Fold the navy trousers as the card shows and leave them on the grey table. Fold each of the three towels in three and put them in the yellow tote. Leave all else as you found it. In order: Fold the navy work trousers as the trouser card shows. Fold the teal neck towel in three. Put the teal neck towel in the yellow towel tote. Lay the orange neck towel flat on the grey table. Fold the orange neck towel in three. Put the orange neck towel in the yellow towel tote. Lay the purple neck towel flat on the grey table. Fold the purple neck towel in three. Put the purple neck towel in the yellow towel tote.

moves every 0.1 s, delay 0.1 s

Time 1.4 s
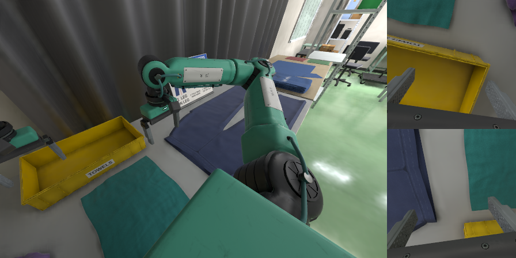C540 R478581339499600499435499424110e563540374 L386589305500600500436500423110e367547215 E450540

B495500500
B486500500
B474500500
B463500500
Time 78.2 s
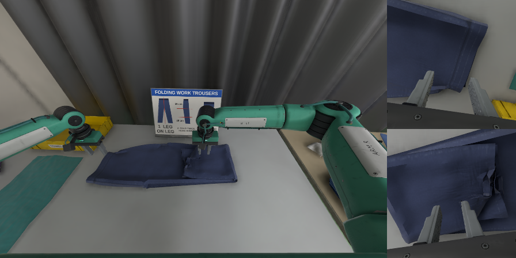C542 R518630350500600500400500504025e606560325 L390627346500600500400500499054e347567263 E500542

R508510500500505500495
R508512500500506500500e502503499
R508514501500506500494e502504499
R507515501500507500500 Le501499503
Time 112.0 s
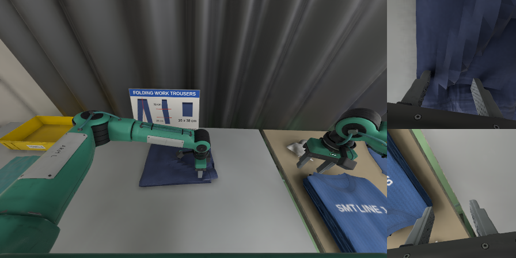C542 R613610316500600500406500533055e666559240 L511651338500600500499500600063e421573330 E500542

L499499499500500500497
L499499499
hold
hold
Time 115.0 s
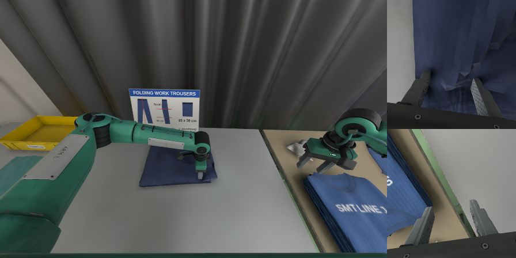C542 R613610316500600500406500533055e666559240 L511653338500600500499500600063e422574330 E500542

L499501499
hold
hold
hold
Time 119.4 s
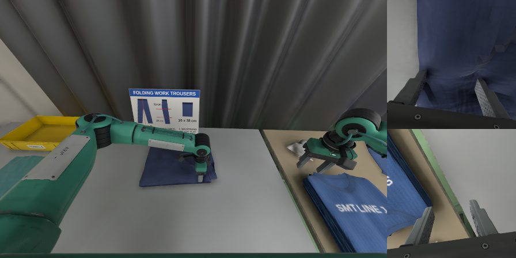C542 R613610316500600500406500533055e666559240 L511654337500600500498500600080e422575330 E500542

L499501497500500499503
L499501497
L499500497500500500504
L499501496
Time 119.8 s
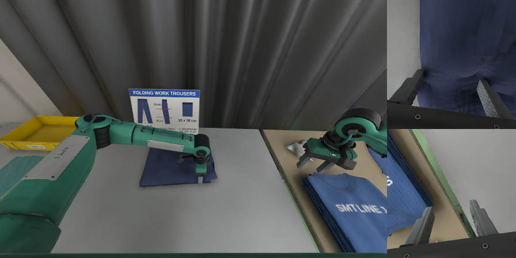C542 R613610316500600500406500533055e666559240 L511654336500600501498499600087e421575330 E500542

hold
L499501498499500500500
hold
hold
hold
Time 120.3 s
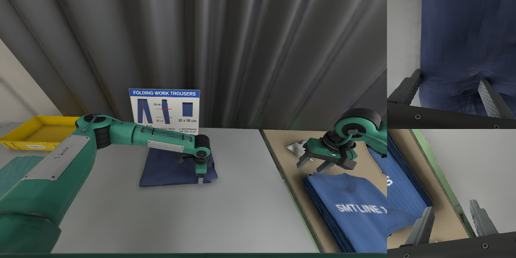C542 R613610316500600500406500533055e666559240 L511654335500600501498499600087e422575330 E500542

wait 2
L499494498
L499486498
L499476499
L499467500500499500500
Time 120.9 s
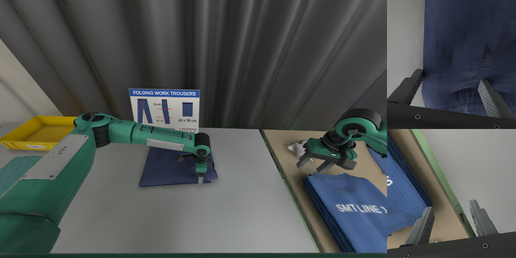C542 R613610316500600500406500533055e666559240 L511649335500600500498500600087e421572330 E500542

L497464500500493500500
L494466500500487500500
L490468501499485500500e490482499
L485469503499484500500
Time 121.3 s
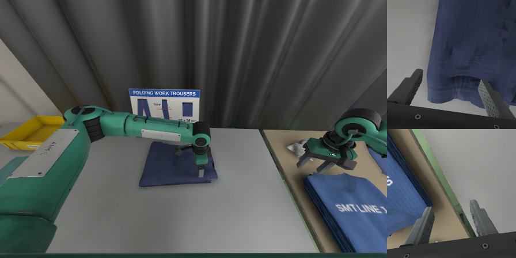C542 R613610316500600500406500533055e666559240 L509634336500600500483500598087e417564330 E500542

L480472504500484500500
L476474505500484500500
L474477506500484500500
L473480506500485500500
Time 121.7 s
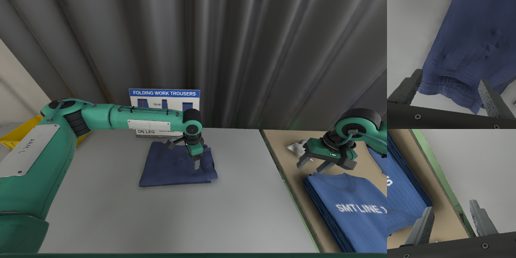C542 R613610316500600500406500533055e666559240 L500623338500600500459500591087e408558327 E500542

L478486504499489501500
L485491503500493501500
L493496501500497500500
hold
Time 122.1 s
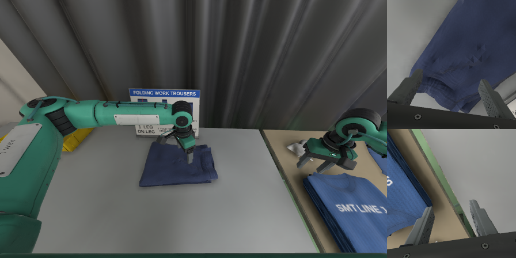C542 R613610316500600500406500533055e666559240 L493619340500600499449501586087e402556325 E500542

hold
hold
B500501500
B499505500
B498510500
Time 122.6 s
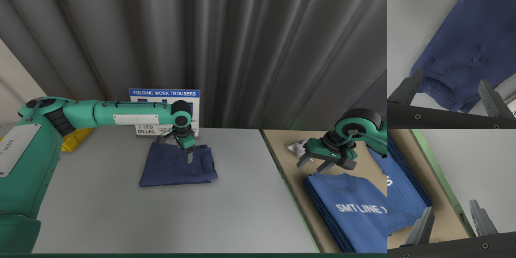C542 R613611316499600500406499533055e665559240 L493619340500600499449501586087e401557324 E500542

B497515500
B496520500
L498499499 B496526500
B495531500
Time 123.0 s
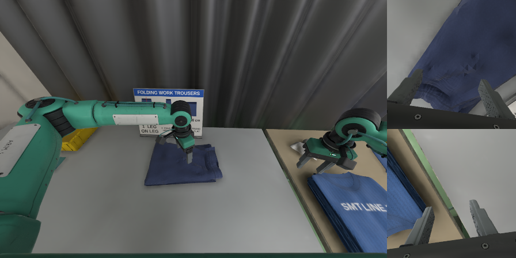C542 R612610316499600500406499533055e665559240 L493619340500600499449501586087e401557325 E500542

B494536500
B493540500
B492544500
B491548501
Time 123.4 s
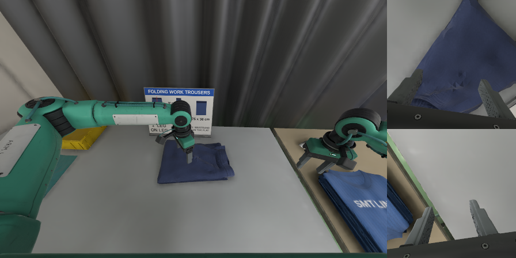C542 R613610316500600500406500533055e666559240 L493619340500600499449501586087e401557324 E500542

B490552501
B490555500
B489559500
B489562500
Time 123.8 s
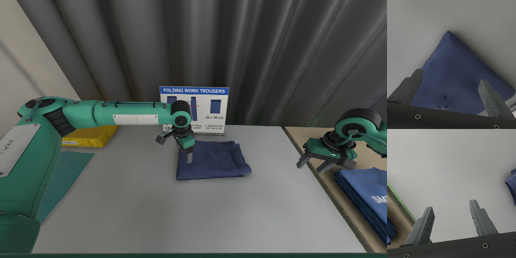C542 R613611316499600500406499533055e666559240 L493619340500600499449501586087e401557324 E500542

B488565501
B488568501
B488569500
B487571500
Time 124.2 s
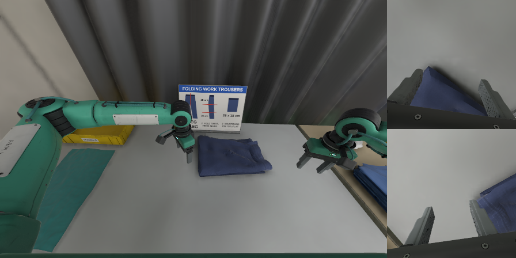C542 R613610316500600500406500533055e666559240 L493619340500600499449501586087e402557325 E500542

B486572501
B487574501
B487574500
B487574500
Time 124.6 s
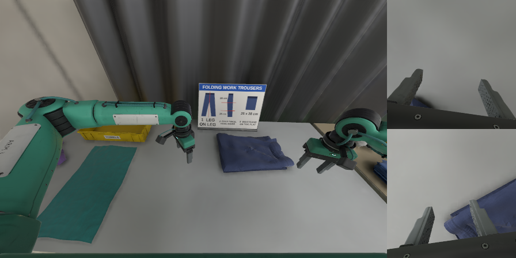C542 R613610316500600500406500533055e666559240 L493619340500600499449501586087e402557325 E500542

B487573501
B487573501
B487573500
B487570500
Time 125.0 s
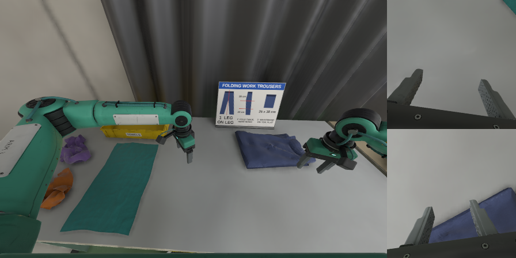C542 R613610316500600500406500533055e666559240 L493619340500600499449501586087e402557325 E500542

B487568501
B488567501
B489564500
B489562500
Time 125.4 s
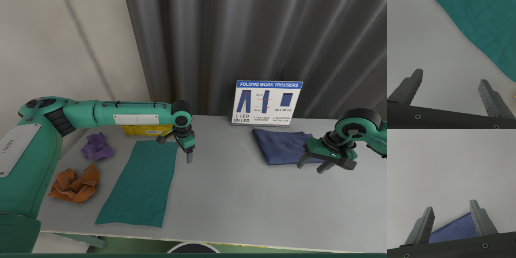C542 R613610316500600500406500533055e666559240 L493619340500600499449501586087e402557325 E500542

B489559500
B490555501
B490551501
B491547500
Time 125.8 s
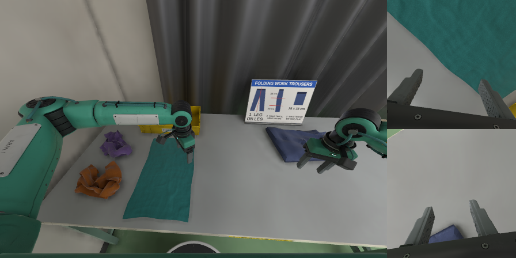C542 R613610316500600500406500533055e667559240 L493619340500600499449501586087e402557325 E500542

B492543500
B494539500
B494534500
B495529500
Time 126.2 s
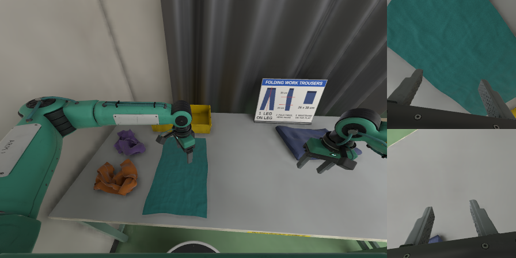C542 R613610316500600500406500533055e668559240 L493619340500600499449501586087e404557325 E500542

B495524501
B497519500
B498514500
B499509500
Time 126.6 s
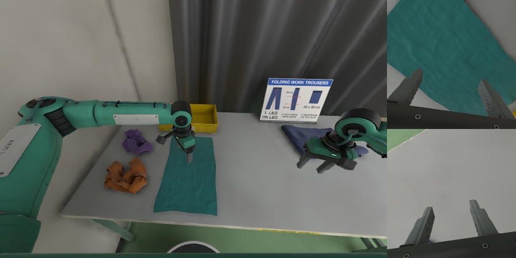C542 R613610316500600500406500533055e667559240 L493619340500600499449501586087e403557325 E500542

hold
hold
hold
R495500498500502500500 L498499497500501500500
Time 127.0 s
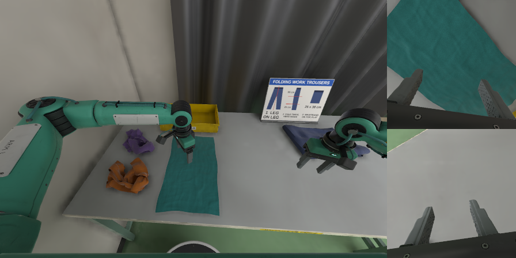C542 R613611316500600500406500533055e666559240 L493619340500600499449501586087e402557325 E500542

R489500497500504500500 L495500494500502500496
R482501496500506500500 L492500490500503500500
R477502495500508500497 L491501486500504500496
R470505493500512500500 L489502482500505500500
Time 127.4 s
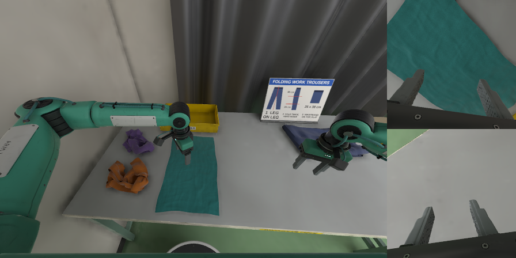C542 R606612315500600500409500541052e666558244 L491619336500600499453501588079e399557323 E500542

R464507492500515500500 L487503480500507500495
R459508491500516500500 L486505478500508500500
R457510490500517500497 L486506477500508500494
R458511490500518500500 L485507477500508500500
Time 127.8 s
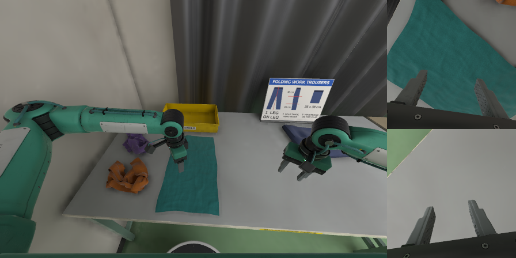C542 R590616312500600500421500562049e664559256 L486621327500600499463500593068e394558321 E500542

R458512490501518500500e489500540 L486508477500508500495
R458513489501518500500e487501542 L487510477500509500500
R458513489500518500497e483502544 L488511478500509499495
R459514489500518500500 L488511480500508500500
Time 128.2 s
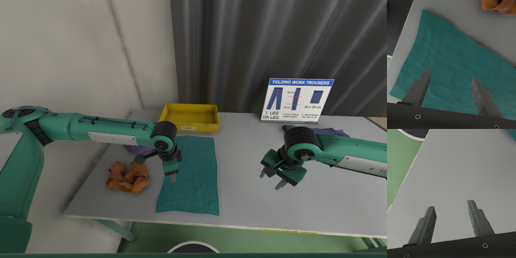C542 R572622308500600500440500580046e658559274 L480626318500600500475500597058e388561317 E500542

R459514489500518500500 L489511480500508500495
R461515489500518501500 L490512480500508500500e493503495
R461516488500518501495 L490512480500508500495e494503495
R461517488500516500500 L491512481501508500500
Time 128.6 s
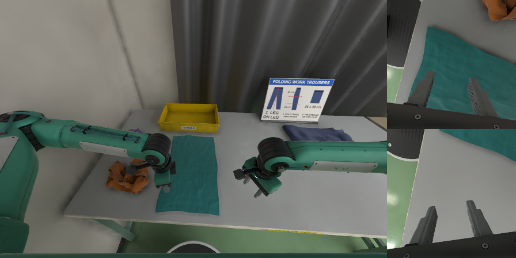C542 R555629303500600500464500593041e646564293 L476631309500600500487500599048e385563315 E500542

R461518488500515500497 L491513482500508500495
R462519488500515501500 L492515483500507500500
R464520488501515501500e462521531 L493517483500506500495
R466521488501514500500 L494518485500505500500
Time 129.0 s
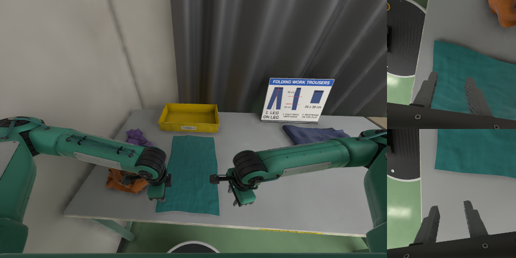C542 R539637298500600500485500599038e630573309 L473638302500600500498500600038e383567313 E500542

R468520489500513500497 L495518487500505500497
R474517491500511500500 L496516489500504500500
R481514492500508501500 L497513491500503500500
R487509494500506501500 L499508493500502500500
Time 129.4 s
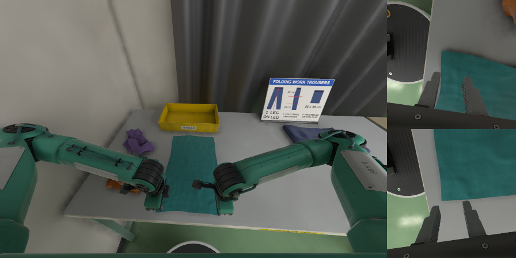C542 R528645294500600500502500600035e617582316 L471645298500600500504500600035e382572311 E500542

R491506496500504500500 L499505495500502500500
hold
hold
hold
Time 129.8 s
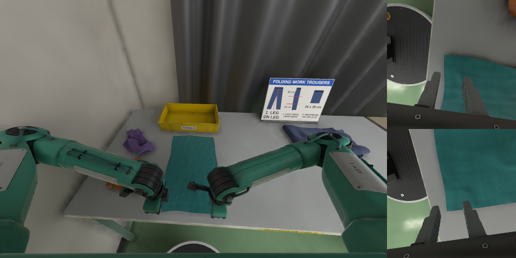C542 R525647294500600500505500600035e614584317 L471647297500600500506500600035e381573311 E500542

R500502500 L501502500
R500506501 L500506500
R500509502 L499509500
R500511503501500501500 L499511501
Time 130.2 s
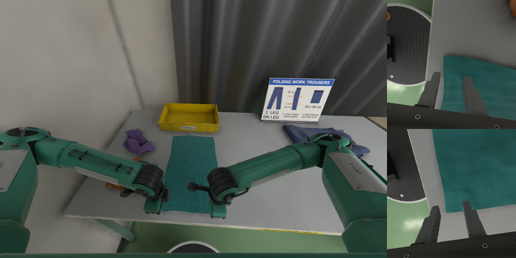C542 R525649295500600500505500600035e614586317 L470649297500600500506500600035e381574311 E500542

R500512503 L499512501
R500511502 L499512501
R500509502 L499509500
R500507502 L499506500
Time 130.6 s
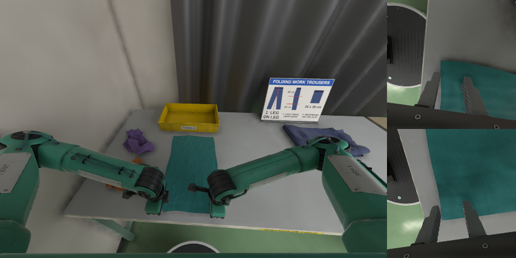C542 R525654296499600500505500600035e615588316 L470654298500600500506500600035e381577310 E500542

L500503500
hold
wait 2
R500500499 L500500499
R500501499 L500501499
